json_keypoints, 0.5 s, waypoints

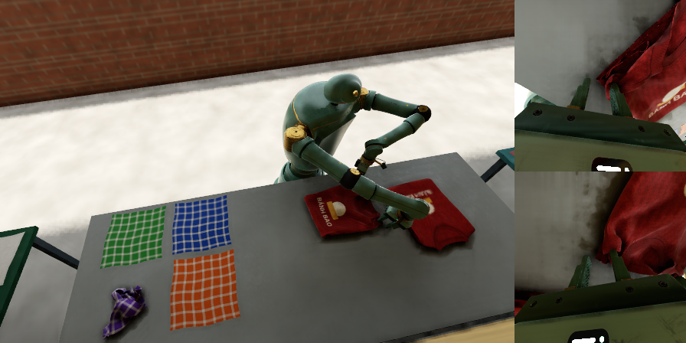R 610 -119 834, -31 -10 -95, -92 -23 32, 36. L 371 -7 835, 7 -31 -95, 23 -92 32, 36. Base. Camera 681 -905 1955, -50 37 -78, 63 77 -4
{"right": {"points": [647.2, -107.0, 947.4, 635.5, -112.2, 824.9, 584.4, -125.2, 843.0]}, "left": {"points": [362.5, 30.7, 949.2, 377.6, -32.4, 844.5, 364.6, 19.2, 826.5]}, "base": [0.0, 0.0, 0.000]}

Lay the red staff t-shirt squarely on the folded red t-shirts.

{"right": {"points": [626.5, -101.9, 999.5, 644.2, -99.3, 876.1, 579.1, -115.9, 885.0]}, "left": {"points": [378.4, 17.8, 1000.9, 390.5, -29.7, 886.3, 374.4, 34.9, 877.5]}, "base": [-0.4, -0.6, 0.000]}
